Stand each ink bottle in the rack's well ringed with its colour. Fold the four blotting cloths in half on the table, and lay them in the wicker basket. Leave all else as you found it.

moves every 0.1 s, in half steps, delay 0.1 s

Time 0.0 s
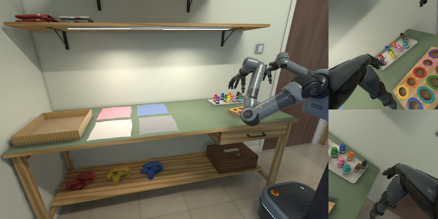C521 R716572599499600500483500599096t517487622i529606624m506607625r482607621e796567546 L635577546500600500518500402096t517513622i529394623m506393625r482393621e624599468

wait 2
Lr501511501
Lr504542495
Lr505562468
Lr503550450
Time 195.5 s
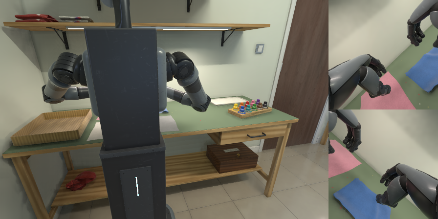C521 R467592557493597521469478592035t517521623i526572624m506573624r485573621e545575472 L422593550501597524497524403036t517479624i526427625m506427625r485427621e355553450

R414520514491494496500 L415522512487494499500
R415520512488494497500 L415522512487494499500
R417520512488494497500 L415524512487494501500
R417520512491494496500 L415522512489494500500
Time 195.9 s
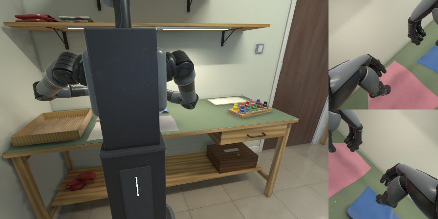C521 R449597559496599513464487592036t517521623i526573624m506573624r485573621e530574481 L404598552501599515502515401036t517479624i526427625m506427625r485427621e350548446

R415520512491494496500 L415520512489494500500
R417520512491494496500e426474532 L415524512487494501500e488474497
R421530512491494496500e428474526 L419528511489496500500
R430538512492496499500e433476519 L426538510489496500500
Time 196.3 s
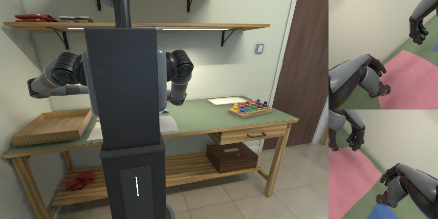C521 R431602562499600505460495591036t517521623i526573624m506573624r485573621e513569487 L385603554500600505506505400036t517479624i526427625m506427625r485427621e348544445

R447548508494498500500e454476517 L445548507491496501500
R470552505496498498500e474482511 L465552505
R488548503e487496501 L484550502497498501500
R497538501 L495540502
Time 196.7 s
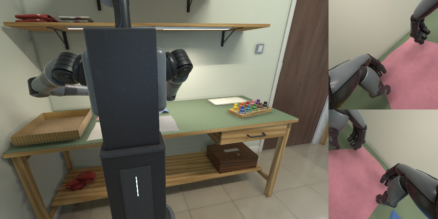C521 R420612563501600500458501591036t517521623i526573624m506573624r485573621e505565489 L374614555500600500508500400036t517479624i526427625m506427625r485427621e349546446

R500528500 L500528500
R500518500 L501518498
hold
L500502500
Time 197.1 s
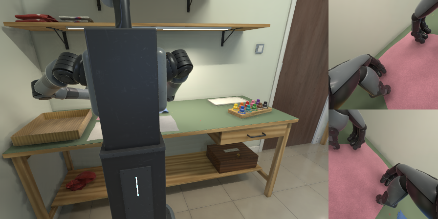C521 R420618563500600500458500591036t517521623i526573624m506573624r485573621e504566489 L374620555500600500509500400036t517479624i526427625m506427625r485427621e351548447

hold
R502500501
hold
R500506500 L500504500
R501512498 L500510500
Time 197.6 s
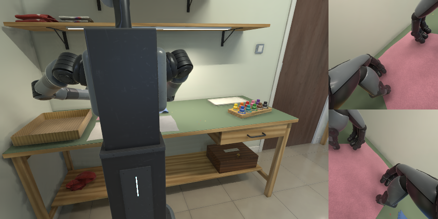C521 R420618563500600500458500591036t517521623i526573624m506573624r485573621e504566488 L374620555500600500509500400036t517479624i526427625m506427625r485427621e351549447

R501514498 L501514498
R500510500 L500512500
R500508500 L500508500
R500510500 L501510498
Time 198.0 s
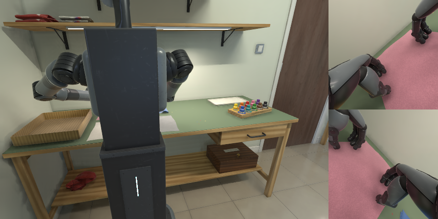C521 R420620563500600500458500591036t516521623i526573624m506573624r485573621e504567488 L374621555500600500509500400036t517480624i526427625m506427624r485427621e351549447

hold
hold
Rt501500500
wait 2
Rt501504500i500496500m500496500r500495500 Lt500495500i500504500m500505500r500505500
L500508500
Rm500496500r500495500 Li500504500m500505500r500505500
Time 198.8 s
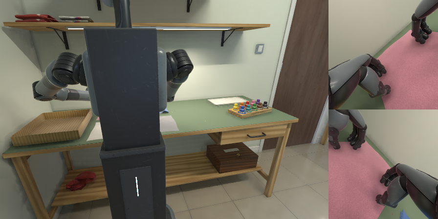C521 R420620563500600500458500591033t516521623i526571625m506571624r485570621e504567488 L374621555500600500509500400032t516478624i526430625m506430624r485430621e351550447

Rt500505500i500495500m500496500r500494500 Lt500495500i500504500m500505500r500505500
Rm500496500r500494500 L497510501t501494500i500504500m500505500r500505500
Rt501505500i500495500m500496500r501494500 Li500504500m500505500r500505500
R501508503t501506500i499495500m500496500r501494500 Lt501493499i500504500m500505500r500505500
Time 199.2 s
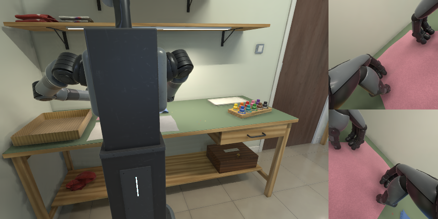C521 R420620563500600500458500591028t516522624i525567625m506566624r486563621e504567488 L374621555500600500509500400025t517477624i525434625m506436625r486436621e351549447

R501510503t501507500i499494500m500496500r501494500 Lt500498499i500504500m500505500r500505500
Rt501507500i499494500m500496500r501494500 L498508504i500505500m500505500r500505500
Rt501503499i499493499m500495500r501494500 L499508502i500505500m500505500r500505500
Ri499493499m500495500r501494500 Li500505500m500505500r500506500
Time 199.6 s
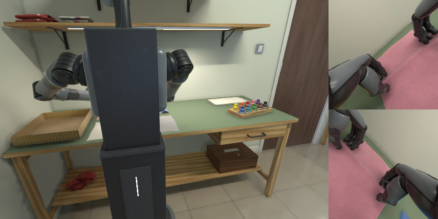C521 R420620563500600500458500591020t516524624i525561625m506560624r487555622e504567488 L374621555500600500508500400018t517475623i525440625m506441625r486442621e351550447

R501510503500500500500i499494499m500495500r501494499 Li500505500m500505500r501506500
Ri500495500m500495500r501494499 Li499506500m500505500r501506500
Ri500495500m500495500 Li499507500m500505500r501506500
Ri499495500m500495500 Li499508499m500506499
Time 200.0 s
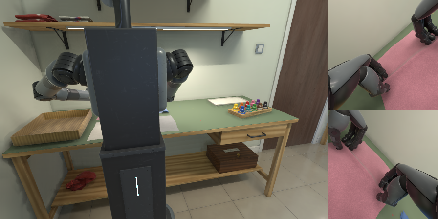C521 R420620563500600500458499591012t517526623i524556625m506554625r487548621e504567488 L374621556500600501508501400013t517475623i524443626m506447625r487450622e351550447

Ri500499499m500495500 Li500503499m500506500
Ri500499499m500495500 Lt500495500i499506498m500501500
R503508499t500506499i499494498m500499499 Lt501485497i499511496m500502498
Rt501515497i499489497m500498498 L499506497t500494500i500506499m500502500
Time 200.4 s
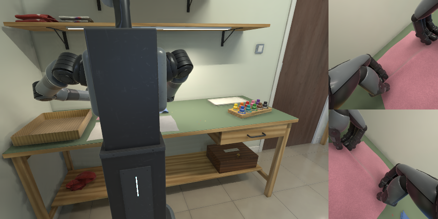C521 R420620563500600501458499591007t517528623i524555625m506549624r487547621e504567488 L374622555500600501508501400002t517469623i524450624m506451624r487452621e351550447

Rt500505501i500495500m500498500 Lt500496501
Rt500502501i500496500 Lt501493499i500504499m500501500
Rt500501502i500502501 Lt502481494i499511496m500505498
Rt500504501 Lt503471488i499518492m500508495
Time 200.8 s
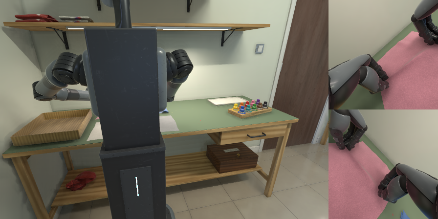C521 R420620563500600500458500591000t517536623i524550625m506547624r487547621e504567488 L374621555500600500509500400000t517467623i524451624m506452624r487452621e351550447

Rt500504500i500502500
Rt500506500 Lm500508496
Rt500507500 Lt504472489
R502506501i500503500
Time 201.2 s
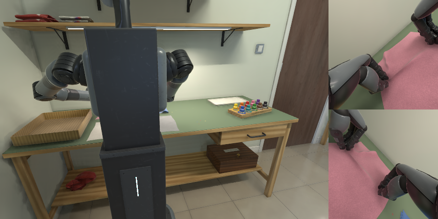C521 R420620563500600500458500591000t517538625i524550625m506548625r487547621e504567488 L374621555500600500509500400000t516466623i524452624m506453624r487452621e351550447

R502502501t500509498i500497499m500498499
R504494502t501518493i499489496m500495497 Lt504472488
R502486501t503528488i499484493m500492496
R499482497t504532485i498481491m500491495
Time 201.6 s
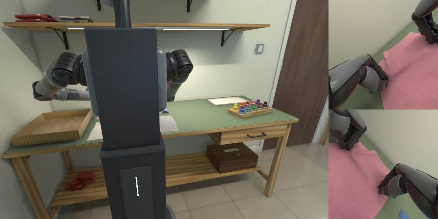C521 R420618563500600500458500591000t516542624i524550625m506548625r487547621e505567488 L374621555500600500509500400000t515465623i524452624m506453624r487452621e351550447

R498488499t505530485
R500496500 Lt505472488
Rt505529486
Rt501499500i500502500m500503500r500504500
hold
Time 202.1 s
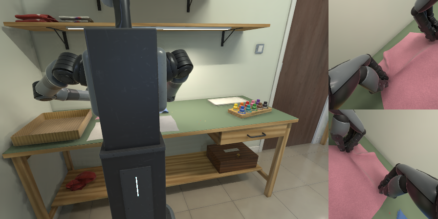C521 R420617562500600500458500591000t516543624i524550625m506548625r487547621e505566488 L374621555500600500509500400000t515465623i524452624m506453624r487452621e351550447

Rt501500500
Rt501509497i500494498m500499499
R497502501t502514495i499491497m500497498
Ri499492497
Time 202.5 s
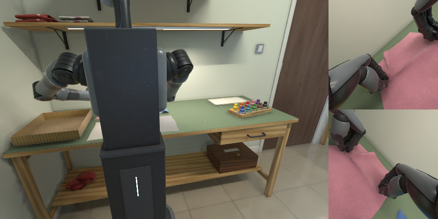C521 R420617562500600500458500591000t516543623i524552625m506550625r487551621e505566488 L374621555500600500509500400000t515465623i524452624m506453624r487452621e351550447

hold
Rt502513495i499492496
Rt502514495i499491496m500497498
R500498500
R500492496502500501500t502505498i500498499m500503500r499506501
R498488488506500502500t501488500i501514501m500516502r499512501
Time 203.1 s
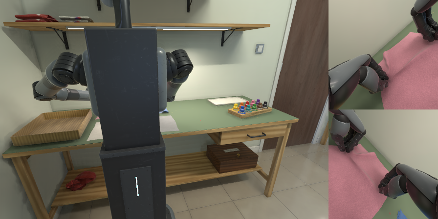C521 R420616562500600501458499591000t516544623i524553625m506552624r487553621e505567488 L374621555500600500509500400000t515465623i524452624m506453624r487452621e351550447

R500494485507500503500t501479501i502521501m500521502r498522501
R502504486505500504500t500476501i502517500m500514500r498517500
R501508492i501511499m500510499r499511499
R501510498
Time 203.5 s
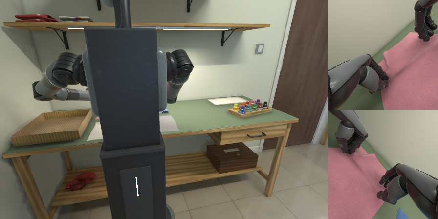C521 R420615559497600504458495591031t517523624i526571625m506570625r485573622e508569486 L374621555500600500509500400000t515465623i524452624m506453624r487452621e351550447

R499512502
R499512502
hold
hold
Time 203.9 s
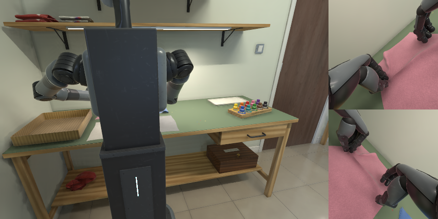C521 R420618559497600504458495591039t517519624i526575625m506575625r485575621e508570486 L374621555500600500509500400000t515465623i524452624m506453624r487452621e351550447

hold
R500504500
R499510502
R499514502
R499514502
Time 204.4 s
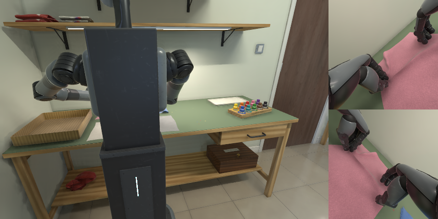C521 R420619560497600504458495591039t517519624i526575625m506575625r485575621e508570486 L374621555500600500509500400000t515465623i524452624m506453624r487452621e351550447

R498512499
R498512499
Rt501500500
R500510500
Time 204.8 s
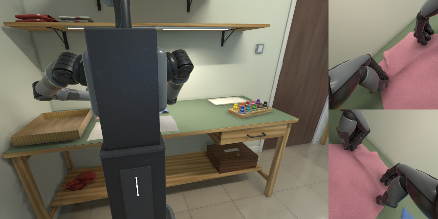C521 R420620560498600504458495590040t516518623i526575625m506575625r485575621e507570486 L374621555500600500509500400000t515465623i524452624m506453624r487452621e351550447

Rt502500500
hold
hold
Rt503500500
R500508500
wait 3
R500510500499500497500t503501501
hold
R498510499
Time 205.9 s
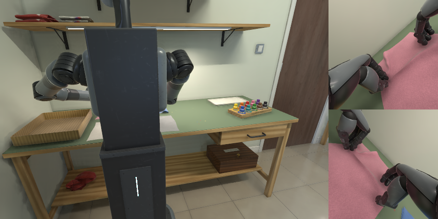C521 R420620560499600503457496590040t517518623i526575625m506575625r485575621e507569486 L374621555500600500509500400000t515465623i524452624m506453624r487452621e351550447

R498512499
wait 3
Rt501506500i500495500m500494500r500495500
Rt500506500
Ri500495500m500494500r500495500
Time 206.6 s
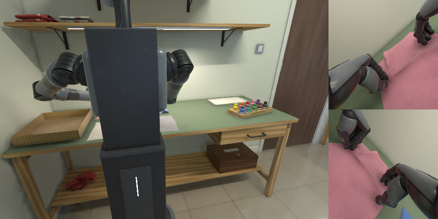C521 R420620560499600503457497590036t516519624i526572625m506571625r485572621e507569486 L374621555500600500509500400000t515465623i524452624m506453624r487452621e351550447

Rt501507500i500495500m500494500r500495500
R501510503i500495500m500494500r500495500 L497506501
Rt501508500i500495500m500494500r500495500
Rt501504499i500495500m500494499r500495500
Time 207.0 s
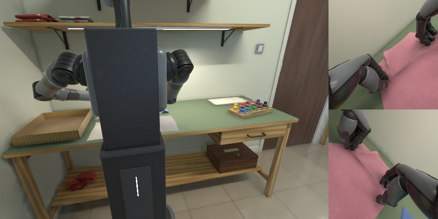C521 R420620559499600503457497590028t516520624i525566625m506564625r486566621e507569486 L374621555500600500509500400000t515465623i524452624m506453624r487452621e351550447

Ri500495500m500494500r500495500
Ri499495500m500494500r500495500
Ri499495500m500495500r500495500
R500512500i499494500m500494500r500495500
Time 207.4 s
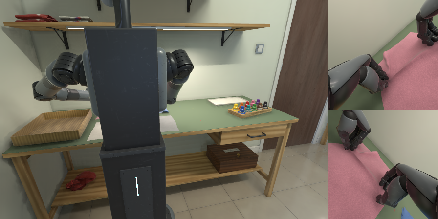C521 R420620559499600503457497590022t515520624i525560625m506557625r486560621e507569486 L374621555500600500509500400000t515465623i524452624m506453624r487452621e351550447

Ri499494500m500494500r500495500
R502512501i499493499m500494499r500495500
R501512503i499493499m500495499r500495500
Ri499494499r500495500
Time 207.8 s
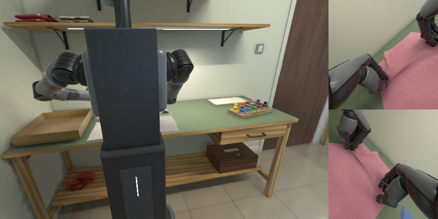C521 R420620559499600503457497590014t515521624i524553625m506550625r487554621e507569486 L374621555500600500509500400000t515465623i524452624m506453624r487452621e351550447

Rt502506500i500497500m500499500r500495500
Rt502511499i500498499m500499499
Rt502515498i500497498m500498499
Rt502517497i500496498m500497499r500499500
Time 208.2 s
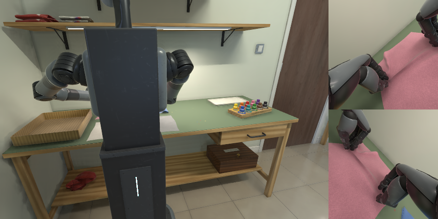C521 R420620559499600503457497590007t516523624i523546623m506547624r487548621e506569486 L374621555500600500509500400000t515465623i524452624m506453624r487452621e351550447

R501510503
hold
Rt501510498i500501500
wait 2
Rt502517495i500496498m500496498
Rt503526491i499491496m500494497
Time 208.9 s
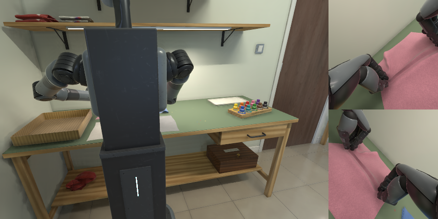C521 R420620559499600504457496590000t516530623i523542622m506546624r487548621e507570486 L374621555500600500509500400000t515465623i524452624m506453624r487452621e351550447

Rt504529489i499490494m500493496
Ri499490494
Rt504527489
Ri499488494
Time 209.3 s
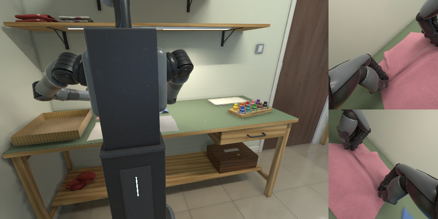C521 R420620560498600504457496590000t516533623i523544622m506546624r487548621e507570486 L374621555500600500509500400000t515465623i524452624m506453624r487452621e351550447

R502508501
hold
Rt504527489
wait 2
R504506502 L498502499
R504502502 L498498499
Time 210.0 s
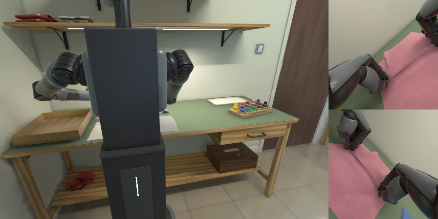C521 R420620560498600504457496590000t516534623i523543622m506546624r487548621e507570486 L374621555500600500509500400000t515465623i524452624m506453624r487452621e351550447

R501496503 L500492500
R501488503 L502484501
R500480500 L502478501
R500480500 L502478501
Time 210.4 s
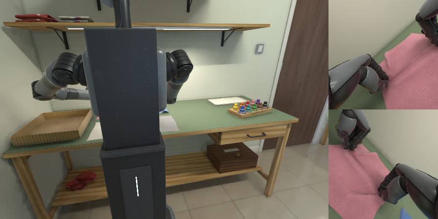C521 R420617560499600503458496590000t515535622i523542622m506546624r487548621e507569486 L374619555500600500509500400000t515465623i524452624m506453624r487452621e350548446

R499484502 L500484500
R499490502 L502490501
hold
hold
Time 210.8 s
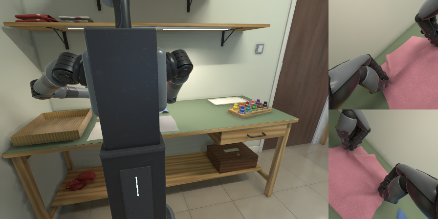C521 R420615560499600504458496590000t513537622i523542622m506547625r487548621e507569487 L374616555500600500509500400000t515465623i524452624m506453624r487452621e350547446

hold
hold
hold
R501500498
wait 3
R500494500 L500496500
R499490502 L500490500
R501480503498500499500e505484513 L500482500
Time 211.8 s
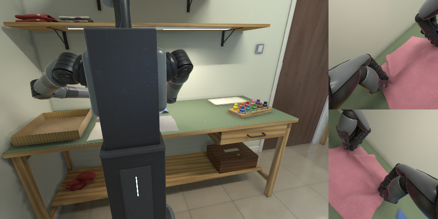C521 R420614560499600504458496590000t513537622i523542622m506547625r487548621e507568487 L374615555500600500509500400000t515465623i524452624m506453624r487452621e350547446

R501472503e506480518 L500474500
R500462506498500499500 L499464502
R497456507 L499456502
R497448512498500499500t506523491 L500452506
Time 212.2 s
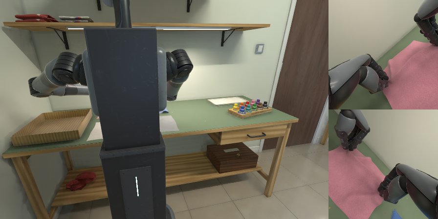C521 R420606561499600502457498590000t513537622i523542622m506548625r487548621e508564490 L374608556500600500509500400000t515465623i524452624m506453624r487452621e348544446

R497448516496500498500 L498450510
R496450524 L497450516
R496454531e487462525 L497452523
R493458536498500499500e485456526 L496456531
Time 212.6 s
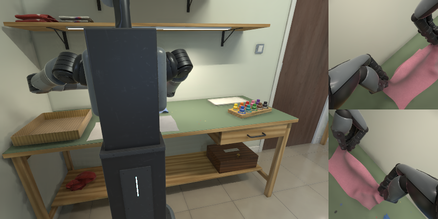C521 R419595566500600500457500590000t513538622i523542622m506548625r487548621e505558494 L374598559500600500509500400000t515465623i524452624m506453624r487452621e348539448

R495464543t506523490 L496460535
R495470543 L495468537
R494474541 L493474536
R493480536 L496480531
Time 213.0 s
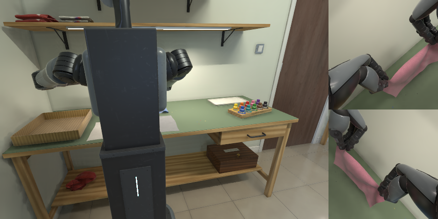C521 R417589575500600499457501590000t513538622i523543622m506548625r487548621e499550498 L372590567500600500509500400000t515465623i524452624m506453624r487452621e351537455

R495484528 L496484524e512490518
R499490519 L497488516e507488514
R500494511 L500492511
R500496504 L500498504
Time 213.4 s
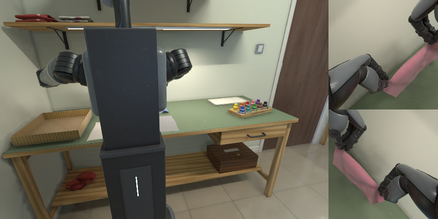C521 R416586580500600499457501590000t513538622i523543622m506548625r487548621e495546499 L372588571500600500509500400000t515465623i524452624m506453624r487452621e353535458

R499498502
hold
hold
hold
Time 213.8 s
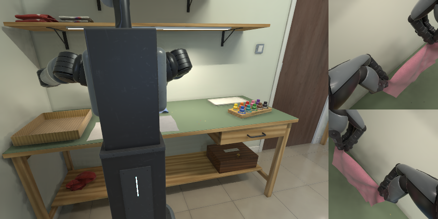C521 R416586580500600500457500590000t513538622i523543622m506548625r487548621e495546499 L372588571500600500509500400000t515465623i524452624m506453624r487452621e353535458

hold
hold
hold
hold
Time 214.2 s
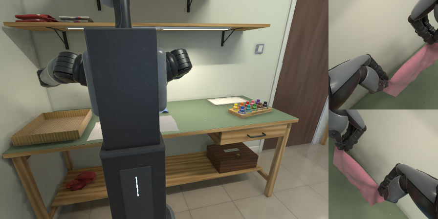C521 R416586580500600500457500590000t513538622i523543622m506548625r487548621e495546499 L372588571500600500509500400000t515465623i524452624m506453624r487452621e353535458

hold
hold
hold
hold
hold
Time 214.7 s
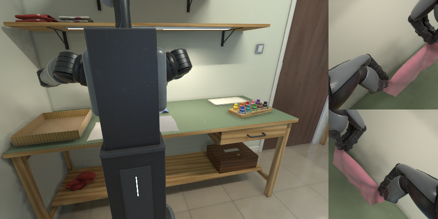C521 R416586580500600500457500590000t513538622i523543622m506548625r487548621e495546499 L372588571500600500509500400000t515465623i524452624m506453624r487452621e353535458

R500502500 L499502502
R500508500 L500506504501502498500
R498516499502502501500 L501514503
R500522496 L500522500502500501500
R503526484 L503528488
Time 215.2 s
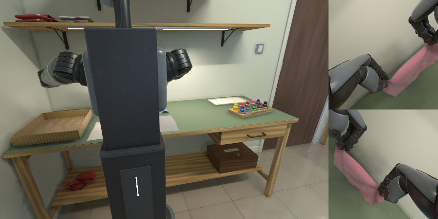C521 R416590580500600500458500591000t513538622i523543622m506548625r487548621e495547498 L372591572500600500508500400000t515465623i524452624m506453624r487452621e354537458

R506526470502500501500 L505528474502500501500
R506522459506500502500 L504522460506500500500
R508516456507500503500 L506516455508500501500
R509516454507500503500 L507516453508500501500
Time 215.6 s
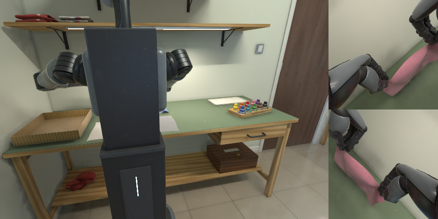C521 R418594572498600504458496591000t513538622i523543622m506548625r487548621e503556496 L373596564500600504508504400000t515465623i524452624m506453624r487452621e350540451

R508518456509500504500 L506518455509500499500
R506522455509500504500 L506522455511500500500
R508524456509500504500e536532481 L508522456511500500500
R507524457511498505500 L507524457511500500500
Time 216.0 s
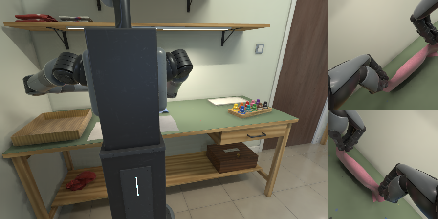C521 R420599562495599512459487590000t513538622i523542622m506548625r487548621e511564491 L375601554499599513508513401000t515465623i524452624m506453624r487452621e345543441

R508526460511500505500 L506526459513500501500
R506528459508500506500 L506528459513500501500
R506530459508500506500 L506528461511500500500
R506530459511500505500 L505530463511500500500
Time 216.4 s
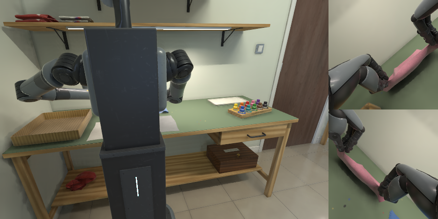C521 R421604554491598519459479589000t513538622i523542622m506548625r487548621e517571486 L376606546498598521508521403000t515465623i524452624m506453624r487452621e343547431

R506530461511500505500 L507532464511500500500e499522461
R507532464509498504500 L506532461511500500500
R507532464507498503500 L505530463511500500500
R507530464507500503500 L507530464509500499500
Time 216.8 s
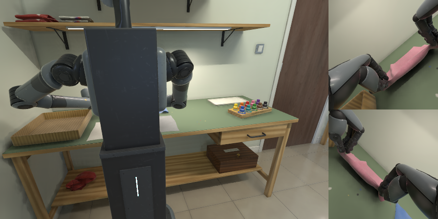C521 R422611547488596526459472587000t513538622i523542622m506548625r487548621e522576479 L377612539498596529508529404000t515465623i524452624m506453624r487452621e344553421

R505528463507500503500 L506528466508498501500
R504522469507500503500e515512480 L504524471508500501500
R504518476 L503518477506500500500
R504512484503500503500 L500514485
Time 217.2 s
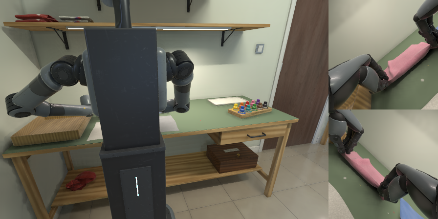C521 R423616540486594531460466585000t513538622i523542622m506548625r487548621e525579475 L378617532497594534508534406000t515465623i524452624m506453624r487452621e346558414

R501508492 L502508490
R502504496
hold
hold
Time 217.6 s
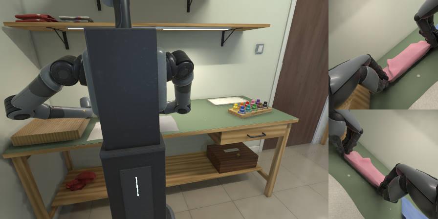C521 R424617539485594531461465585000t513538622i523542622m506548625r487548621e526580473 L379618531497594534508534406000t515465623i524452624m506453624r487452621e346559412

hold
R500498500t506519492i499493496m500494496r500503500 Lt504476490i499513494m500504497r500497500
R500494500t504503498i501510502m500508499r499508500 L500496500t503492497i500496500m500490500r499489501
R500492500t503484501i502525503m500521501r498525502 L500494500t502512500i502479502m500476501r498477502
R500494500t502477502i503531502m500523500r498526500 L500492500t501520501i503473501m500474501r498478500
R500492500t501479502i502520501m500521500r498518499 L500492500t500522502i502479500m500481500
